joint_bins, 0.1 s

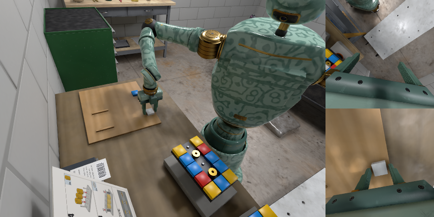R joints 88 100 -101 132 99 -83 8, 299 -428 29, 0 0 -100, -76 65 0, 49. L joints 104 58 -71 94 -145 145 159, 506 355 257, 0 0 -100, 0 100 0, 110. Torso joints 262. Base. Camera 882 -148 625, -70 -25 -67, -40 91 7

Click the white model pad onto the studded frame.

128 128 128 128 128 128 128 22 128 128 128 128 128 128 128 255 128 128 128 128
